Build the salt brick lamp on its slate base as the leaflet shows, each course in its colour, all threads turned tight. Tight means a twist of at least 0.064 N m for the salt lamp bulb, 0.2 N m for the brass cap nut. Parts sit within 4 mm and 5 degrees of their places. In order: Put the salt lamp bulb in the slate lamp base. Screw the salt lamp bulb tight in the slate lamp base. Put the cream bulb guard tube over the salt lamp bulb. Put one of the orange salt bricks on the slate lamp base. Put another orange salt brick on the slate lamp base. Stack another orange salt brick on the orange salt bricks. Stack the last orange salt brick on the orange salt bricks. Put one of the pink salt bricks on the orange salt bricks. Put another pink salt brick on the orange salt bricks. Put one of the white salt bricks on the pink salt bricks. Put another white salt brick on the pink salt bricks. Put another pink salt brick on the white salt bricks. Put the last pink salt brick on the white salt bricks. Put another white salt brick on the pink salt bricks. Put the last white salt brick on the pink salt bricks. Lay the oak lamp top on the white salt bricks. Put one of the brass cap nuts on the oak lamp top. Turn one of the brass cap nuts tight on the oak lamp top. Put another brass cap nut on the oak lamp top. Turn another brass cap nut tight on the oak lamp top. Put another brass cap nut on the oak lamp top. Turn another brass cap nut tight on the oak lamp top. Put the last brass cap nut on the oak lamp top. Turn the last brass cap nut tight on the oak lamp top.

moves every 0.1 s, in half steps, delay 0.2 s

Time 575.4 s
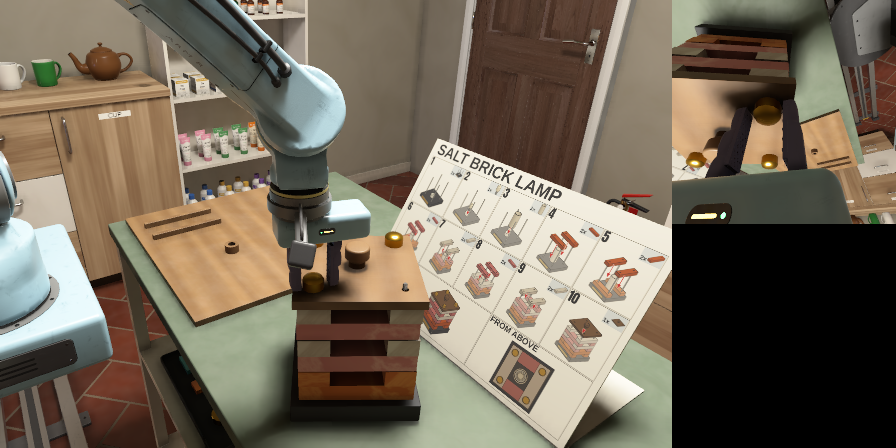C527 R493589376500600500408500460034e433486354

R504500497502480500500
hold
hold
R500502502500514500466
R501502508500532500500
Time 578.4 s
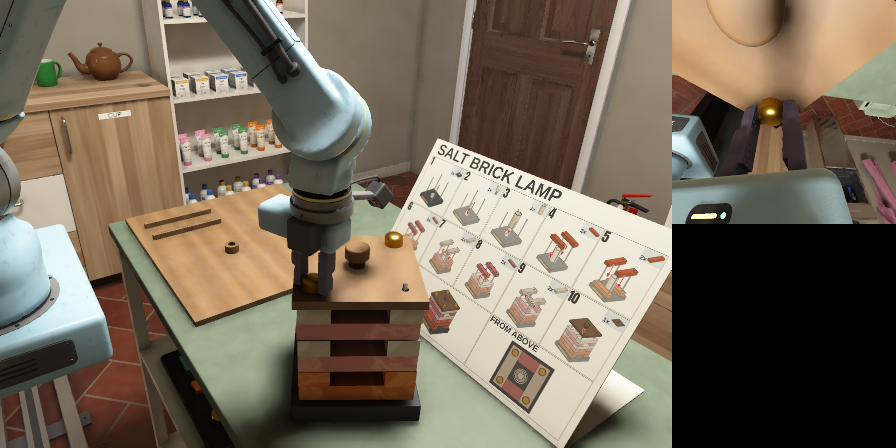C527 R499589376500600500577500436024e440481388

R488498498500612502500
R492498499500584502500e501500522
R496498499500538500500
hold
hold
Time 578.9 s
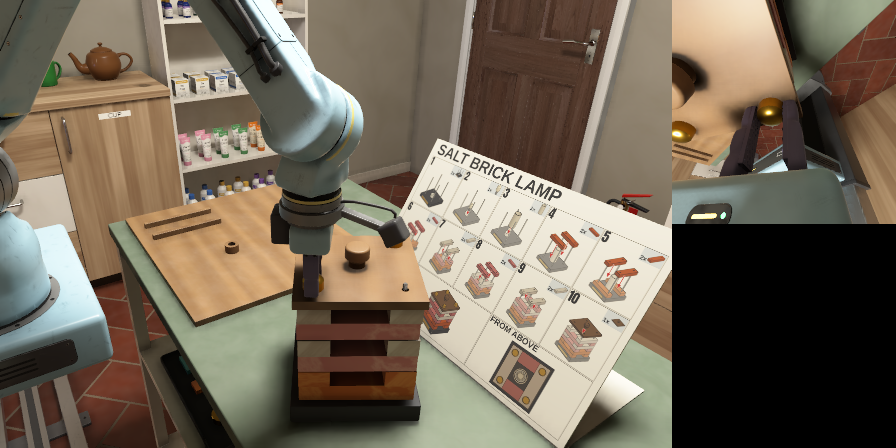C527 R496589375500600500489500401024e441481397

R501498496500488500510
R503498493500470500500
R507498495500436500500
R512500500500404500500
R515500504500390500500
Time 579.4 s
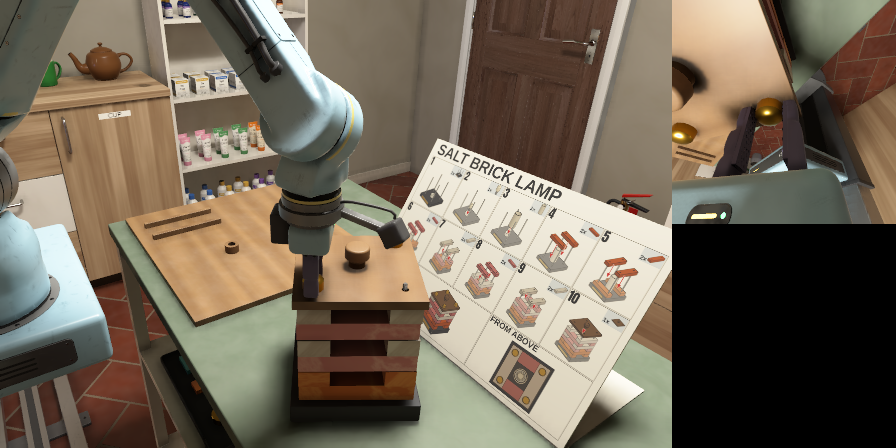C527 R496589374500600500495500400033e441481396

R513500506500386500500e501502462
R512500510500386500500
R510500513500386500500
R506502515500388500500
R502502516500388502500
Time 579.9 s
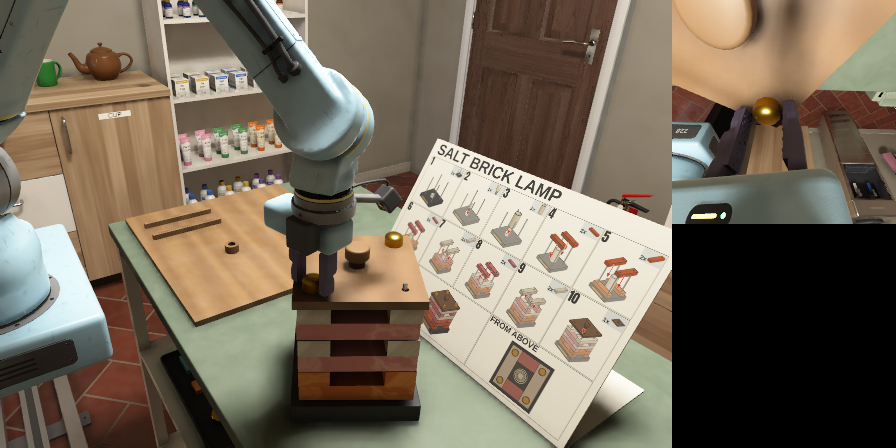C527 R500589375500600500582500443034e441481387

R498500514500386502500
R496500515502386500500e493500467
R494500513502388500500e491500465
R490500512500388500500e492500469
R488500512500386500500
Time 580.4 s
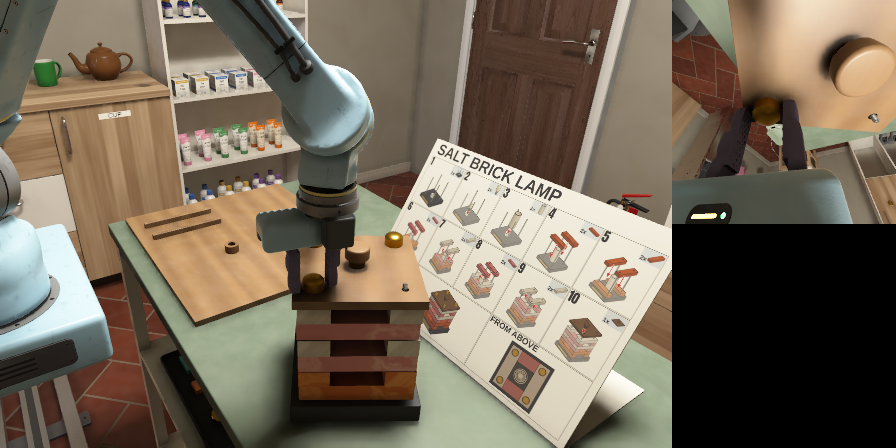C527 R500589380500600500589500546034e440482380

R487500506500388500500
R486500502500388500500
R484500500500388500500
R484500498500388500500e488504461
R485502494500388502500
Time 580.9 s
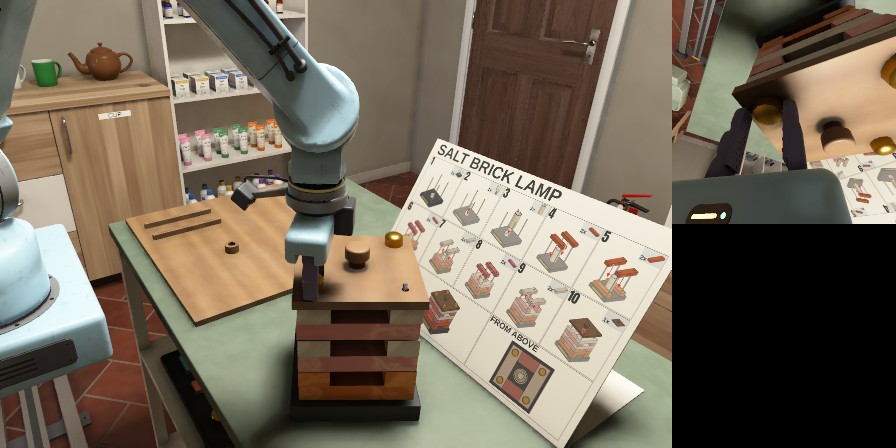C527 R497589382500600500501500600034e437482372

R488502490500390502500
R490500489502392500500
R492500489502392500500
R494500487500392500500e492514457
R498500486500394500500
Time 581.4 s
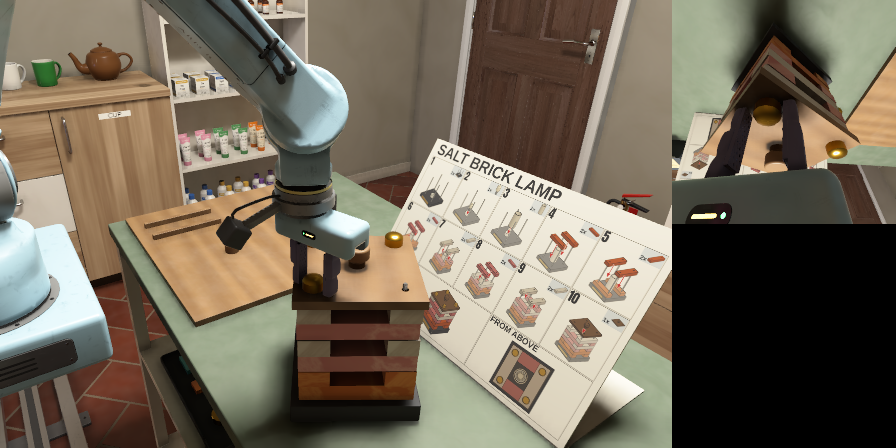C527 R493589380500600500413500550034e434483362

R502500486502396502500
R504500487500398502500
R506502487500398500500e499528452
R507500489502418500500e500526456
R503500493502458502500e501514478
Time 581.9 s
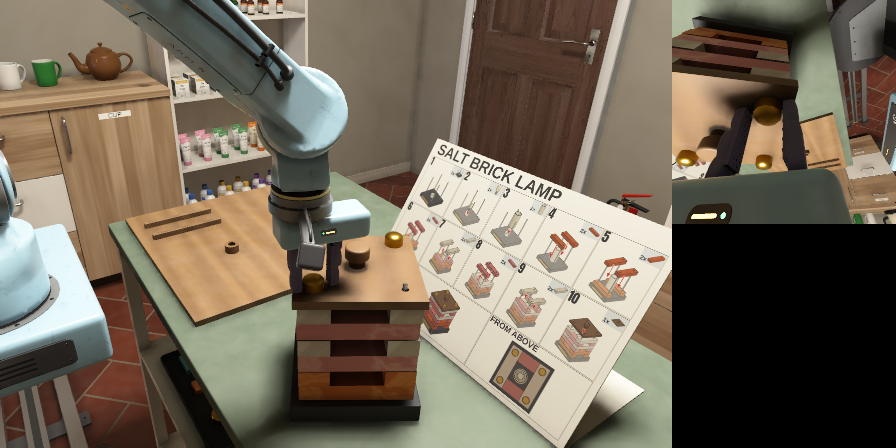C527 R493589376500600500412500453034e433487351

hold
hold
hold
R503500504500514498466
R503500506500532498500
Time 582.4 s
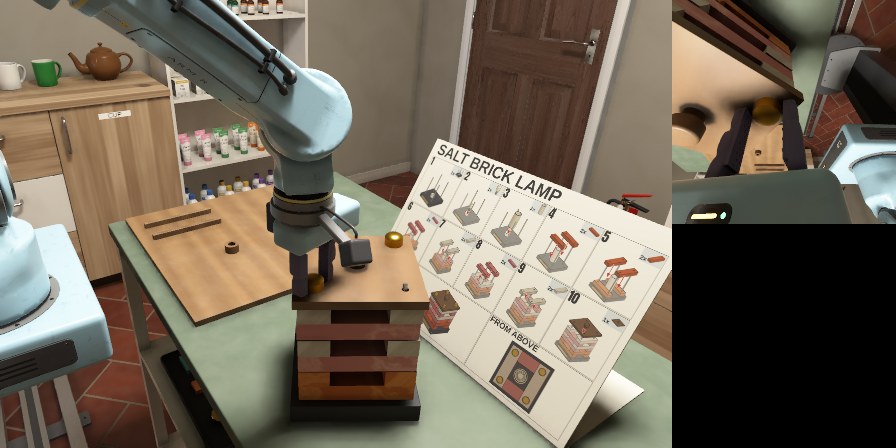C527 R494589375499600500435500424034e433491345

R499500508498562500500e504478542
R497500508500590500500e501472552
R497500510500602500500e501476546
R499500510498606500500e504482542
R501500510498608500500
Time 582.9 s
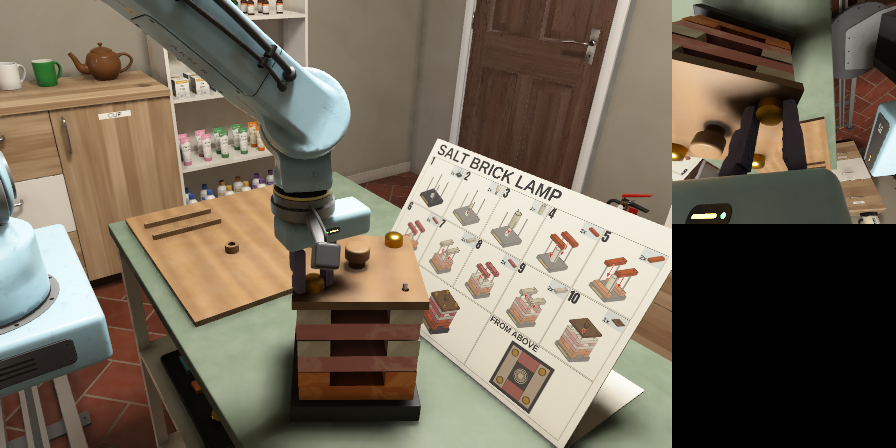C527 R493589377500600500409500459025e433487352

R503500510498608500500
R505500509498608500500
R507500509498612500500
R509500507500612500500
R511498505500614500500e508494531
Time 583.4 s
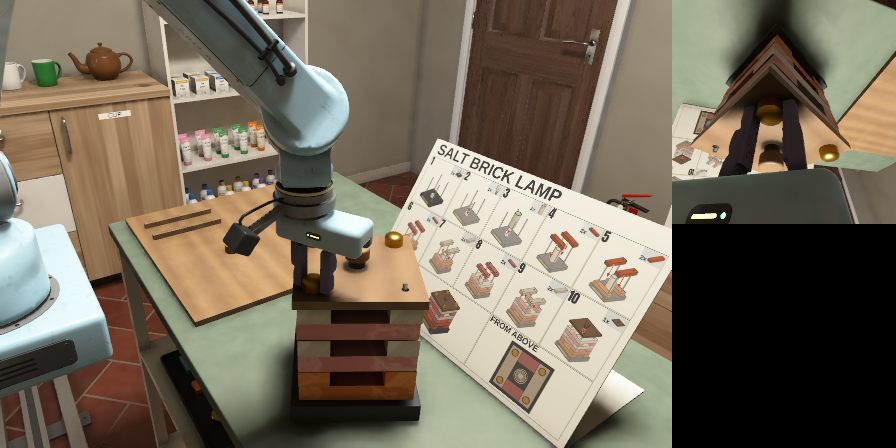C527 R494589380500600500418500557024e435483364

R512498502498614500500e508496531
R512498498498612500500e509498533
R512498496498614500500e509498533
R511498494498612500500
R511498492498612500500
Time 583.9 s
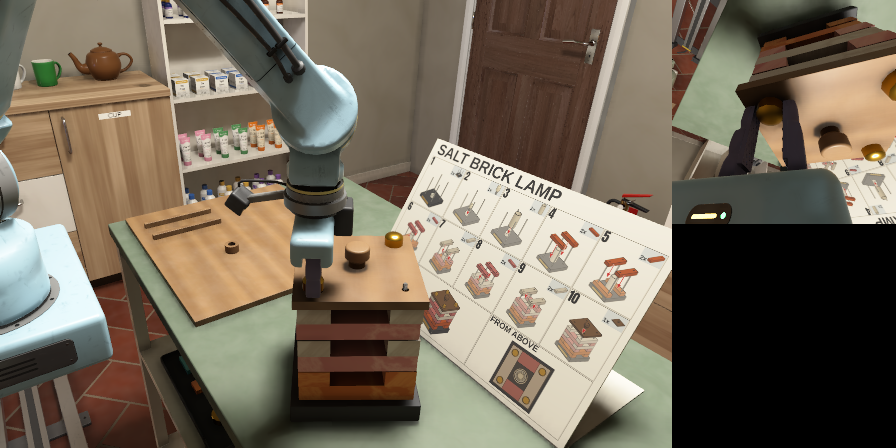C527 R497589381500600501511500599024e437482373

R509498491498612500500
R507498489498612500500
R504498487498612500500
R502498488498612500500e504500526
R500498488498614500500e503500524
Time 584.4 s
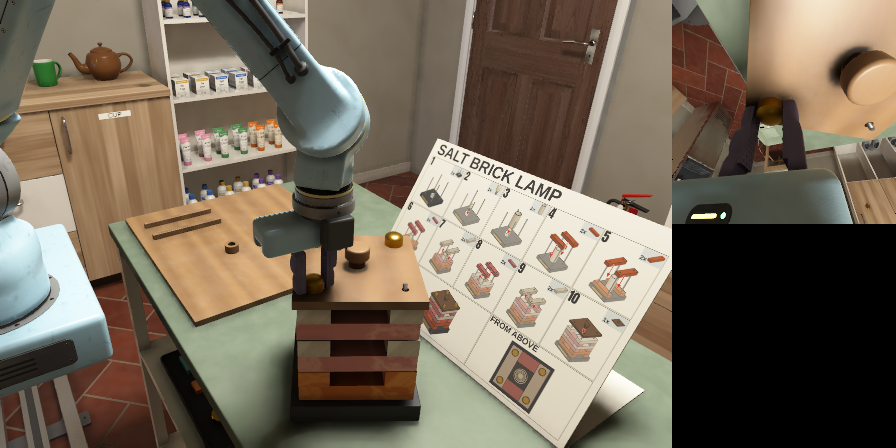C527 R499589379500600501593500537024e440481382

R496498488500612500500
R495498491500610500500
R493498491500612500500
R491498493500612500500
R491498495500612500500
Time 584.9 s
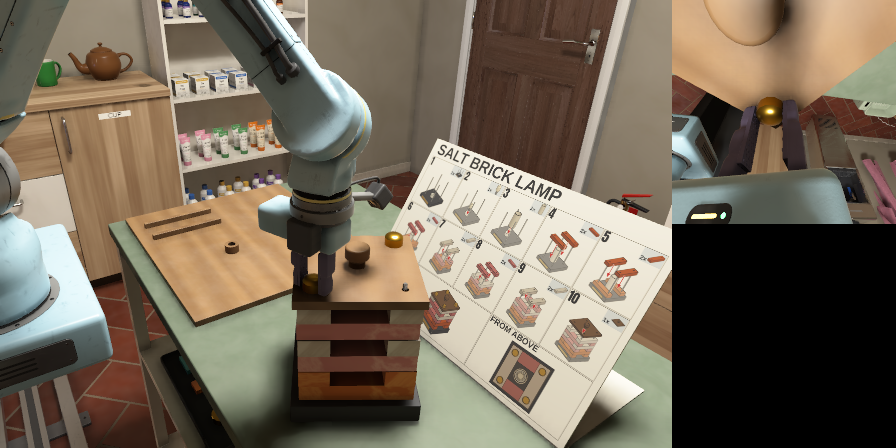C527 R499589376500600500577500436024e441481390

R490498497500614500500e501502532
R492498499500584500500e499500520
R498498500500536500500
hold
hold
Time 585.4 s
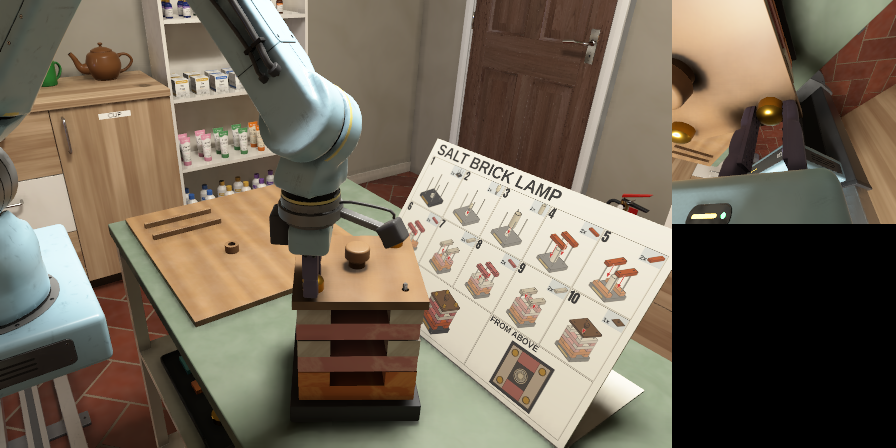C527 R496589375500600500489500401024e441482398

R503498495500488500510
R505498493500470500509
R507500495500436500500
R512502500500404500500
R513500504500388500500
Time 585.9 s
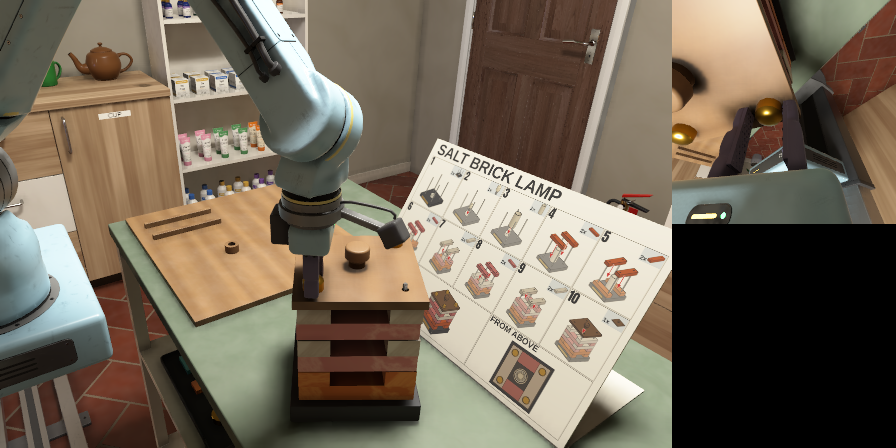C527 R496589374500600500495500400034e441481397

R513500508500386502500
R512500510500386500500e499502464
R510502513500386500500e499502464
R504500514500388500500e498500470
R502500516500388500500e498500472
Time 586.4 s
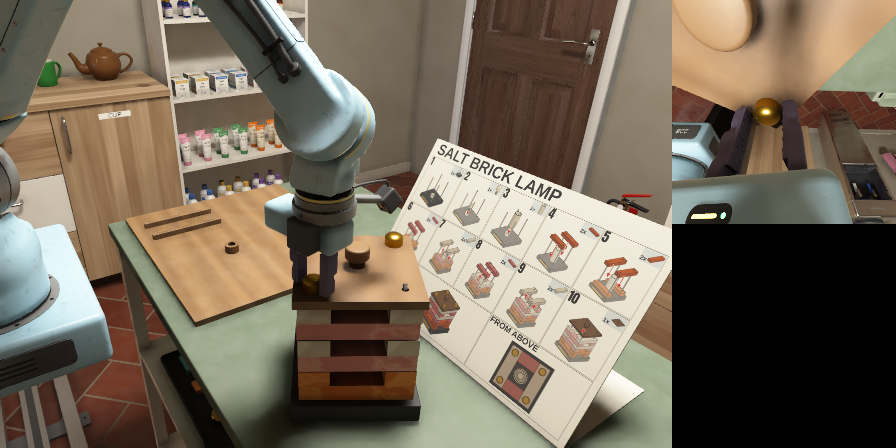C527 R500589376500600500583500444034e441482389

R500500514500390500500e496500472
R496500515500388502500
R492500513500388502500
R490500512500388500500
R487500510500388500500
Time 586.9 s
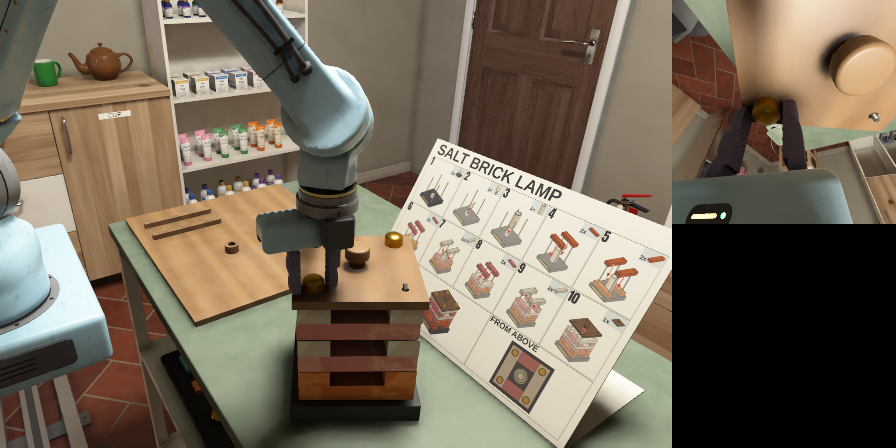C527 R500589380500600500583500555034e440482379

R487500508500386500500
R484500504502386500500e488502461
R484500500500386502500e488504459
R485500496500388500500
R487502496502388500500
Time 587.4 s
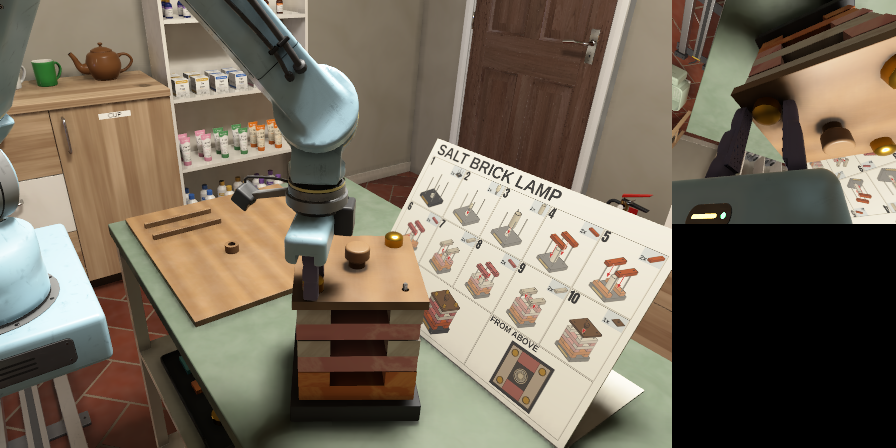C527 R497589382500600500501500600034e437481373

R487502492500390500500
R490500489500394500500
R492500487500394502500
R494500485500394502500e493514452
R498500486502394500500
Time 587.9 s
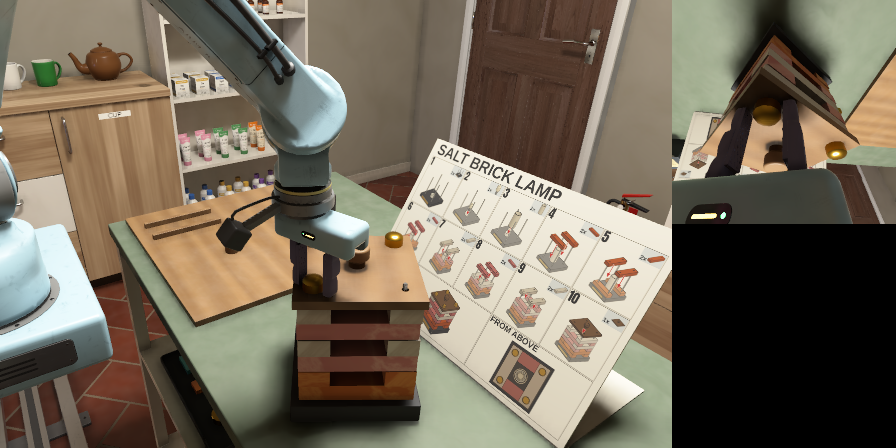C527 R493589380500600500413500549034e434483363

R502500486502396500500
R504502487500398502500
R508502489500398502500e500524456
R507500491502418500500e500526458
R503500493502460500500e499514476
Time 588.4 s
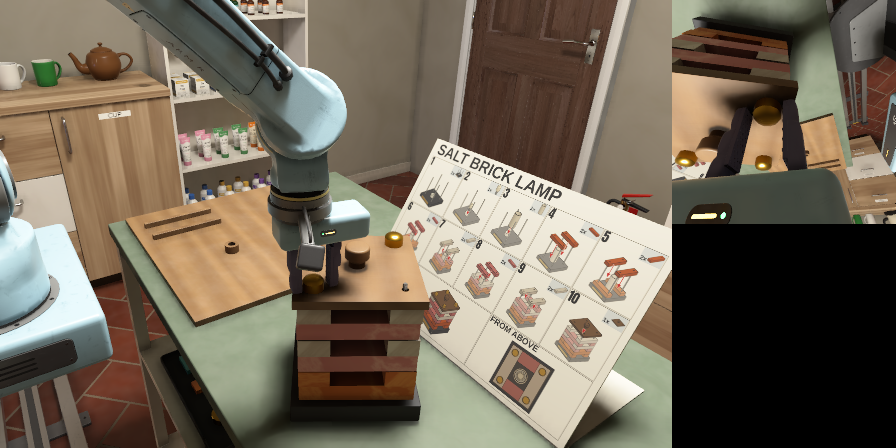C527 R493589376500600500417499444034e433489349

R500500500500490500500
R500500502
hold
R500500500500508500466
R503500504500520500500
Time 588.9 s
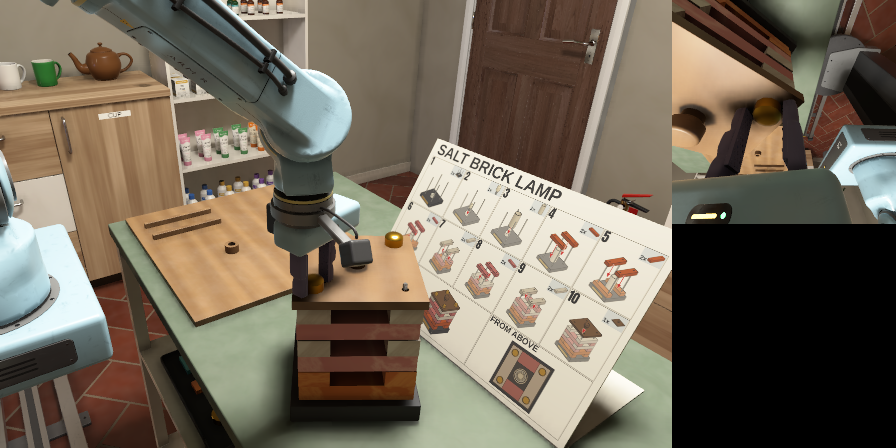C527 R494589375500600500436500423034e433490346

R501500508500542500500
R497500510500574500500
R495498511500596500500
R497498510498604500500e501482536
R500498512498606500500e503484536
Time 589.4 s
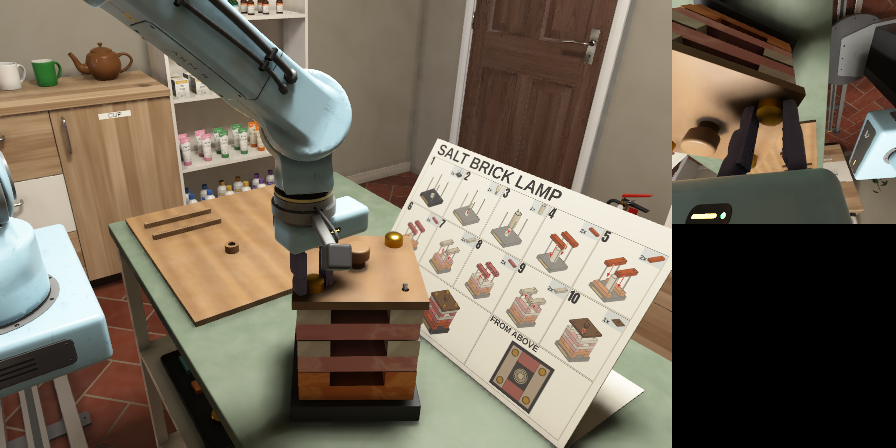C527 R494589376500600500414500449025e434488350

R502498512498608500500e505484538
R506498511498608500500
R507498509498610498500
R509498509498612498500
R511498507500612500500
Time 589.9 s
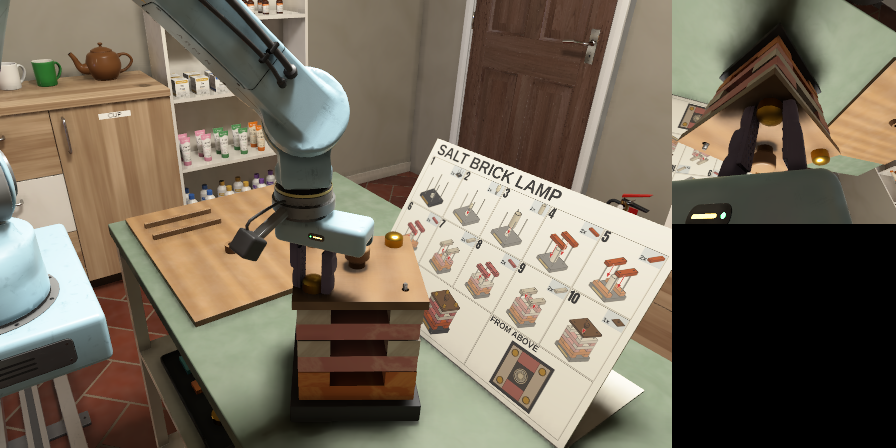C527 R494589379499600500411499546025e435484360

R513498504500612500500
R512498500498612500500e506496531
R514498498498612500500e508498529
R514498496498612498500e508498531
R511498494498614498500
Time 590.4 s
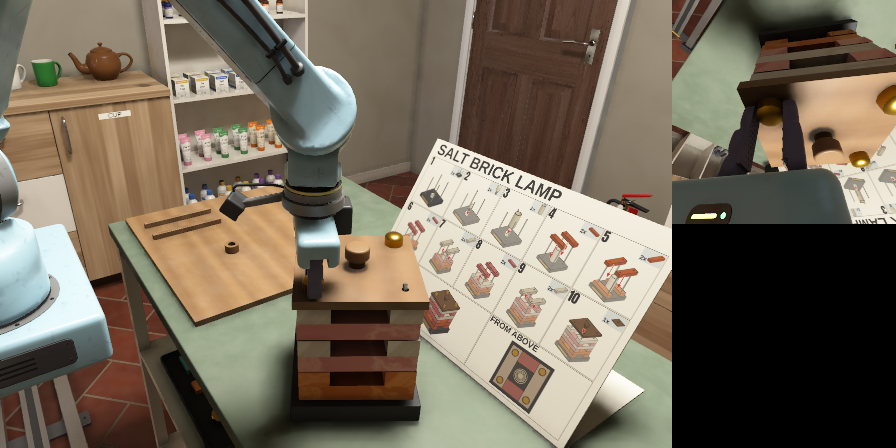C527 R496589381499600501498499600025e437482371

R511498490498612500500
R508498489500612500500
R506498487500612500500
R504498487498614500500
R500498488498612500500e504498526
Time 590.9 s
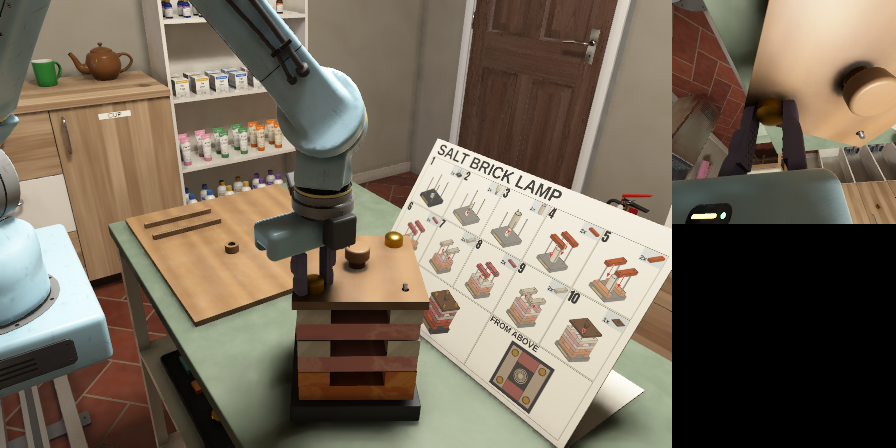C527 R499590379500600500587500549025e439482379

R498498488500612500500
R494498489500612500500
R492498489500612500500
R491498491500610500500
R489498493500612502500e500500528
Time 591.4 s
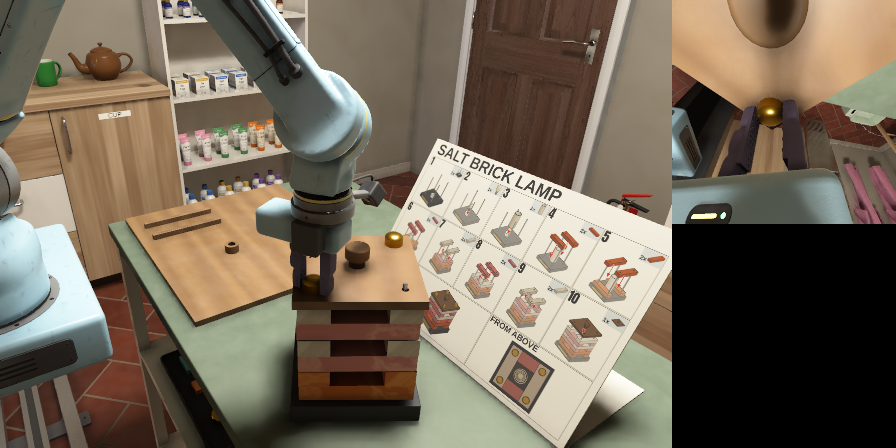C527 R499590376500600500578500438025e441481389

R489498495500614502500e500500528
R490498499500606500500e498500531
R494498499500566500500
R498498500500522500500
hold
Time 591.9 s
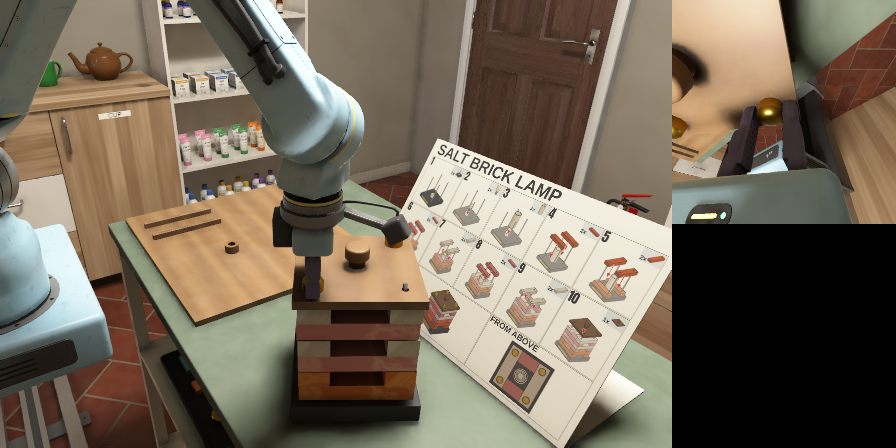C527 R496590375500600500495500400025e441481396

hold
R501498496500488500510
R503498493500470500508
R507498495500436500500
R512500500500404500500
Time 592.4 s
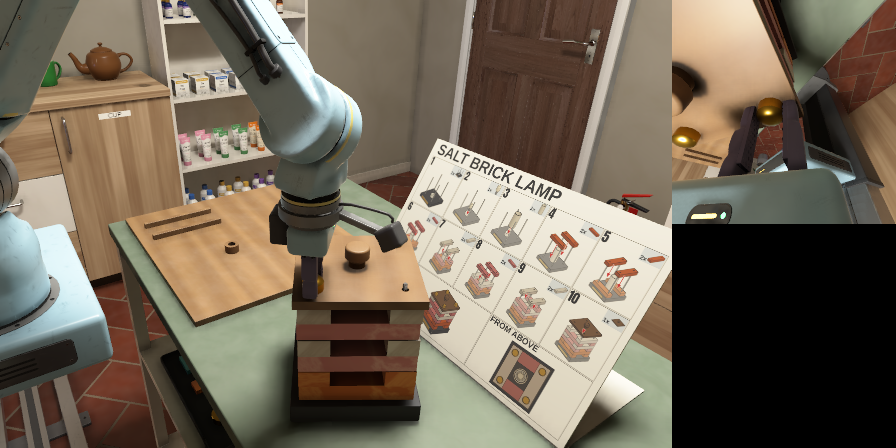C527 R496590375500600500489500401026e441481396

R515500504500390500500
R513500506500388500500
R512500510500386500500e501502464
R510502513500388500500
R506502513500388500500
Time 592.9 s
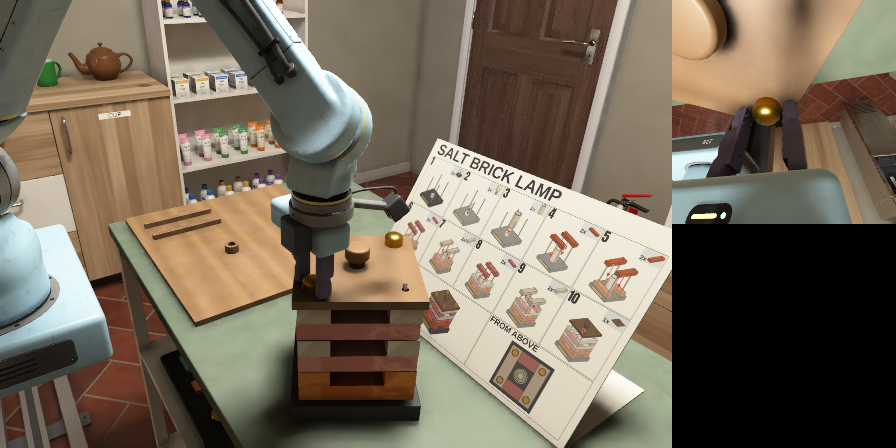C527 R499589375500600500568500427033e441482389

R502500516500386500500
R498500516500388502500
R496500515500388502500e496502468
R494500513500386500500
R490500512502388500500
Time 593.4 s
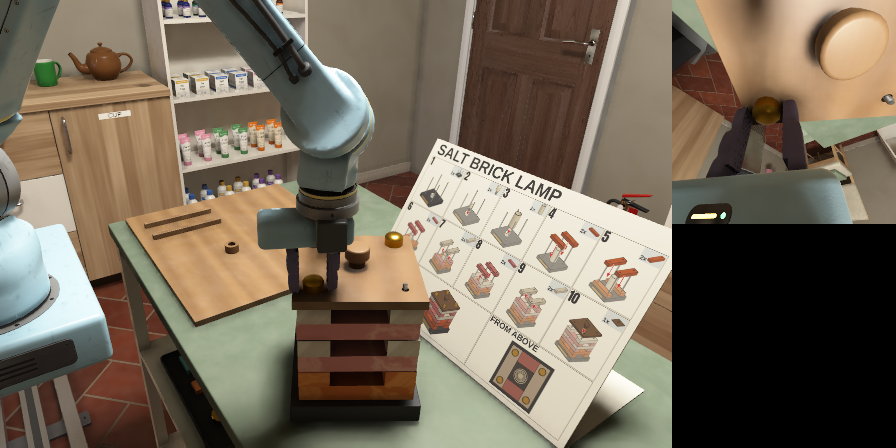C527 R500589379500600500597500525033e440482382

R488500512502388500500
R487500506500386500500
R484500502500388500500e491502465
R484502500500388500500e490504461
R485502496500388500500e489506463
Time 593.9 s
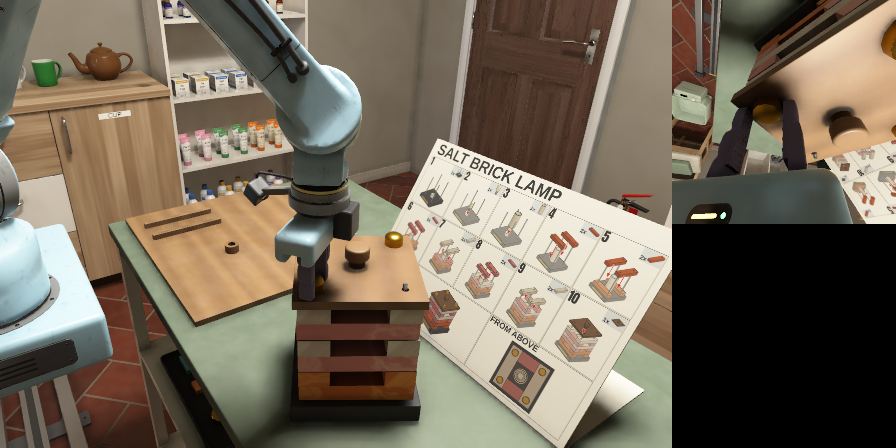C527 R498589381500600500522500597033e438482373

R485500496500390500500e489506465
R489498492500390500500
R490500487500392502500
R492502487500394502500
R494500487502394500500
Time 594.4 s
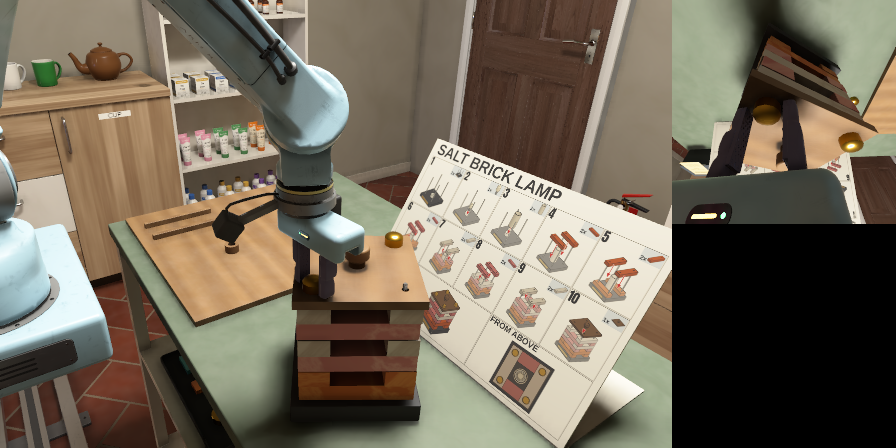C527 R494589380500600500425500566033e435483363

R498500486502394500500e494518454
R502502486500398502500e497522454
R504502487500398502500e500524456
R507500489502400500500e499526454
R507500491502416500500e501522464
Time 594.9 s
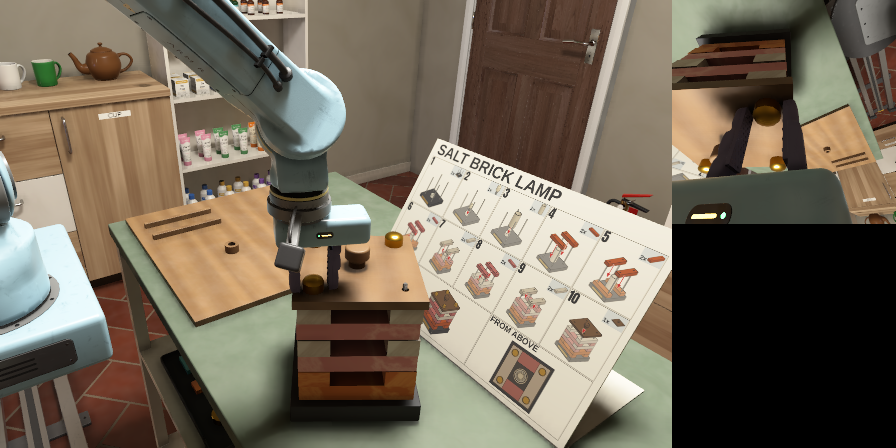C527 R493589377500600500404500472033e433487352

R503500493500456500500e501512482
hold
R500500500500500500500
hold
R500500502500506500467
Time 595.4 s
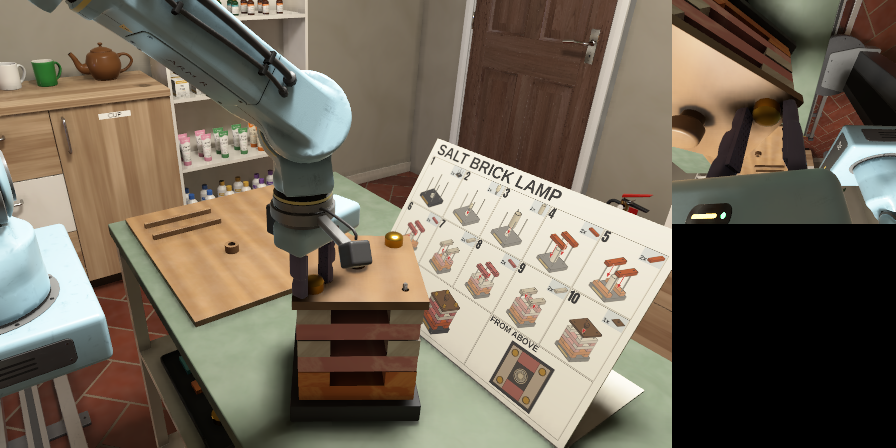C527 R494589375500600500435500424033e433491344

R501498506500518500500
R501498510500538500500
R499500508500570500500
R497500510500594500500
R497500510498602500500
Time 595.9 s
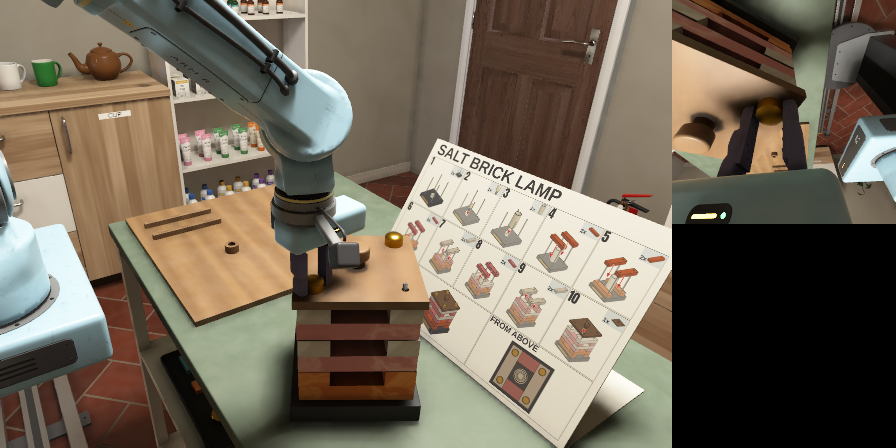C527 R494589376500600500420500440025e434491346

R500500512498604500500e503484536
R502500512498604498500e503486532
R503500510500604498500e505486536
R507500509500602500500e505488538
R509500507500604500500e508490539
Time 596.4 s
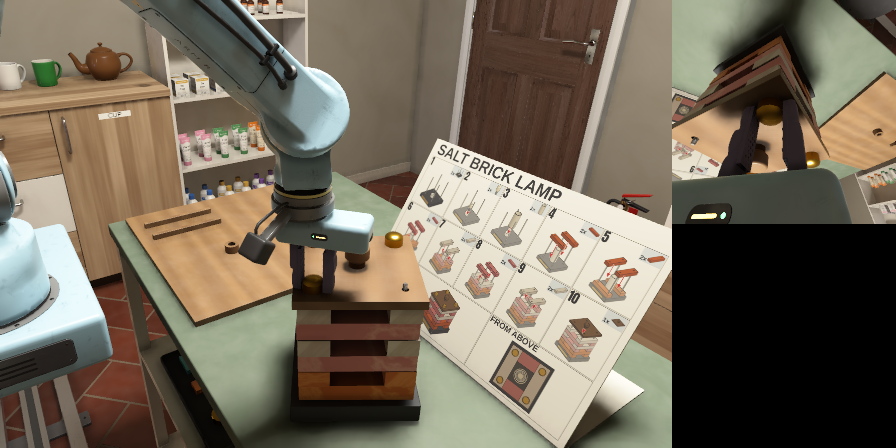C527 R494589379500600500409500542025e435485358

R509500507498604500500e507490537
R511500505498604500500e509492533
R510498503498602500500
R512498500498604500500
R512498498498604500500
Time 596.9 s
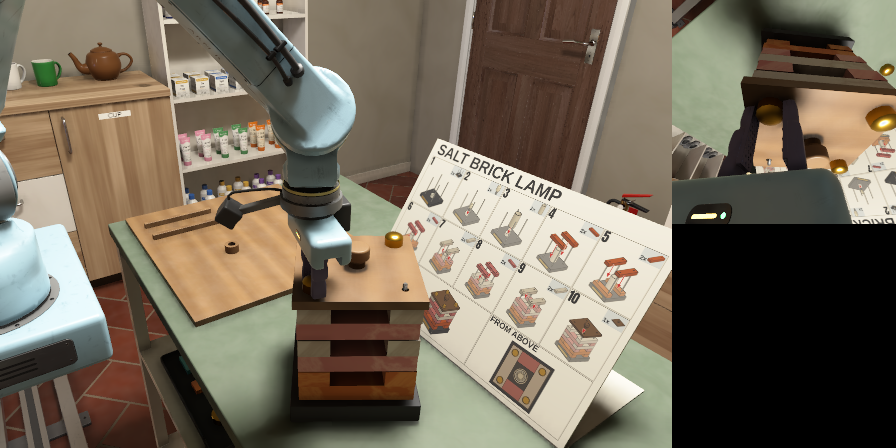C527 R496590381500600500476499597025e436483366

R510498497498586498500
R504498497500546498500
R502500500500514500500
hold
hold
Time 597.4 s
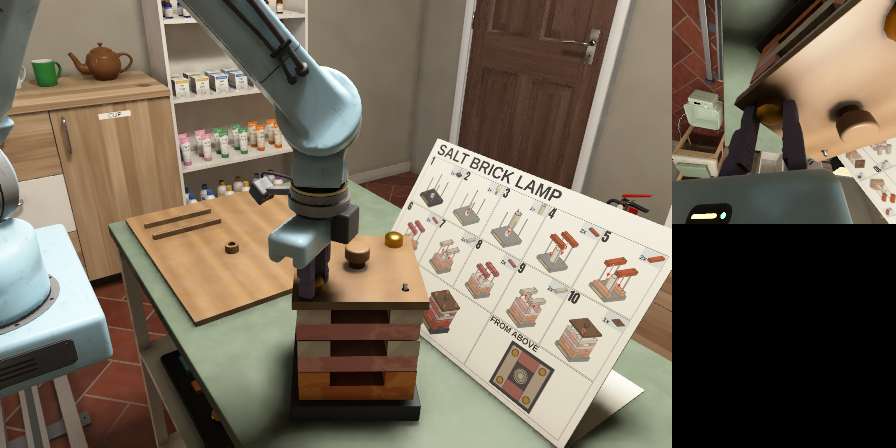C527 R498590380500600500544500590024e438482373

R500500498500518500500
R501498494500534500500
R501498492500542500500
R499498490500544500500e501500504
R499498490500544500500e499500504
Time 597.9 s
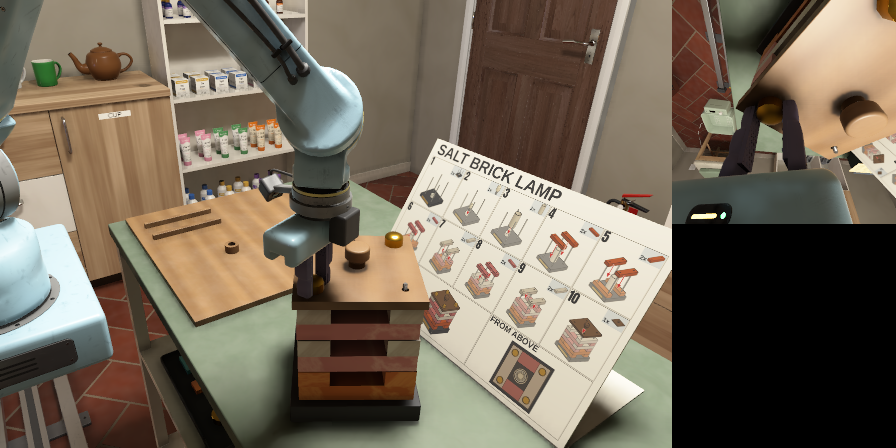C527 R498590380500600500558500581024e438482374

R499498490498544500500e501498508
R497498492498544502500
R497498492500542502500
R497498492500528500500
hold
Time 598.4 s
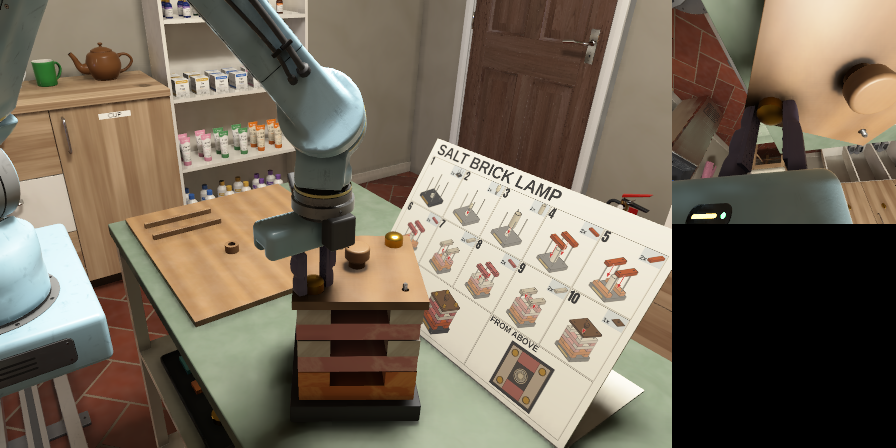C527 R499590379500600501585500553025e439482376

hold
R500500498498502502510
R504500501
R506500501
R502500502
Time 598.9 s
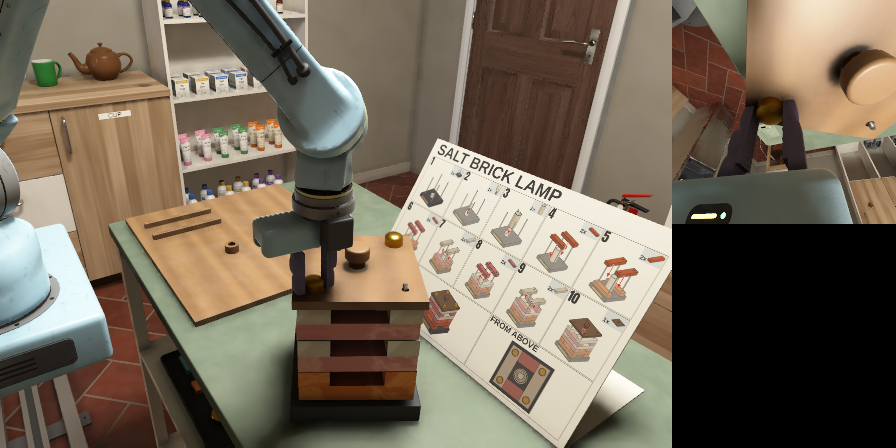C527 R500589379500600500589500545034e440482378

hold
hold
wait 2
R501484506500498500503
R502466516500494500500
R501454534500486500500
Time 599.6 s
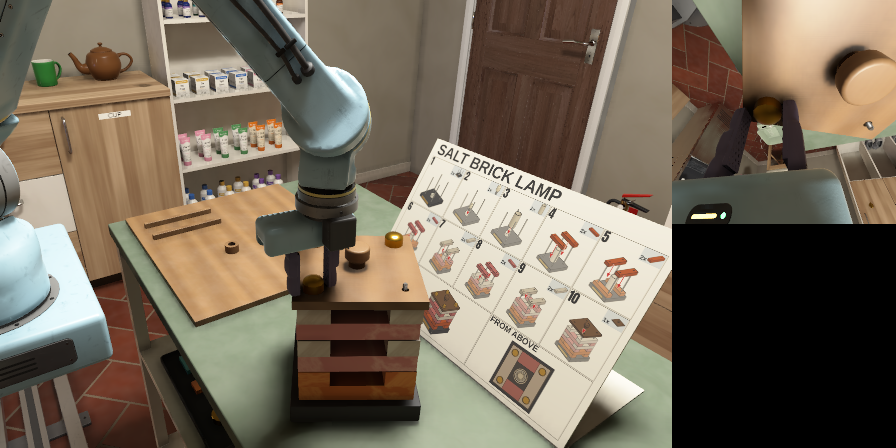C527 R500589379499600500589500545035e440482378

R502452554500480500500
R502460574500474500500
R501470591500468500500
R500486599500466500500
R500498601500466500500
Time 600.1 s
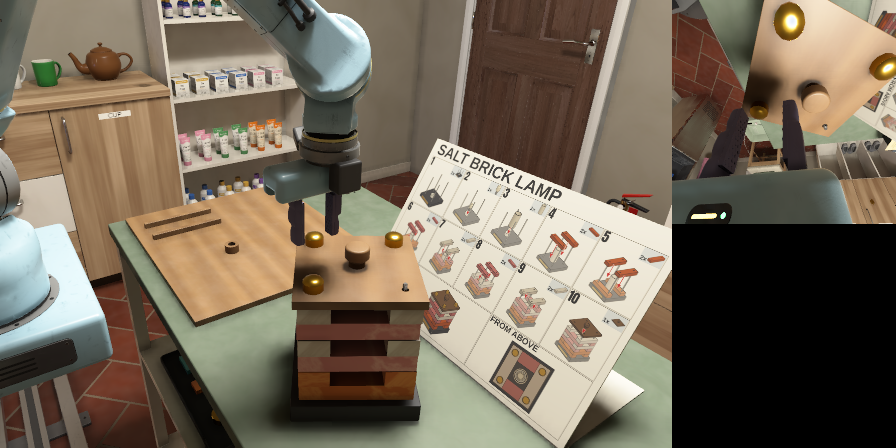C527 R500578394500600500580500561038e435478383

R500510599500466500500e520512527
R500520599502466500500
R499534591502468500500
R500544589500468500500
R499558581500466500500
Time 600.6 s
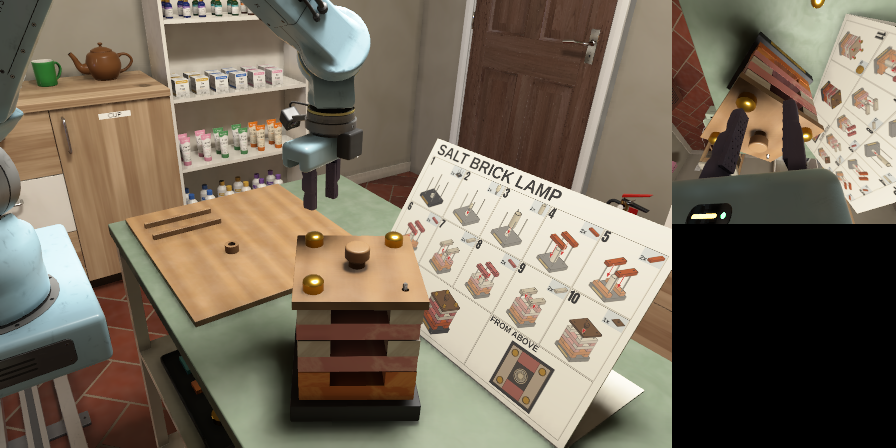C527 R500580421500600500556500583038e439480392

R502570568500466500500
R500580555500468500500
R501588546500466498500
R501594532502466498500e554556523
R499598522502468500500e555562518
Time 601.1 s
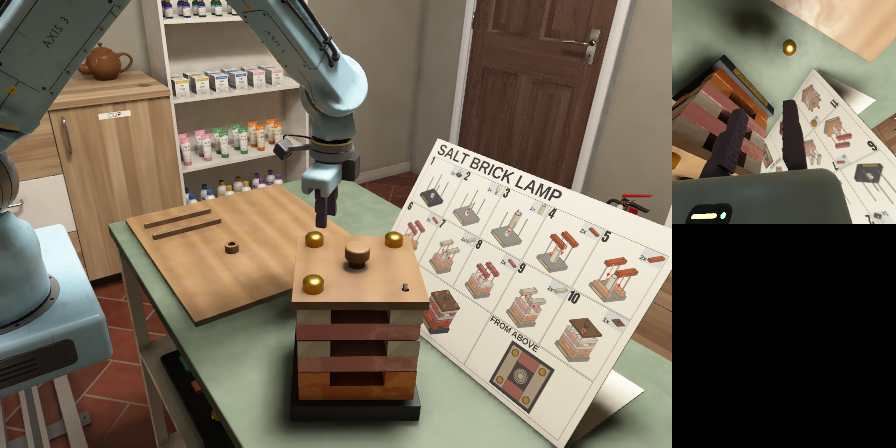C527 R500598441500600500527500596038e452490402

R500596514500470500500e549560519
R499590510500470500500
R501570504500476500500
R500548502500484500500
R500524502500492498500
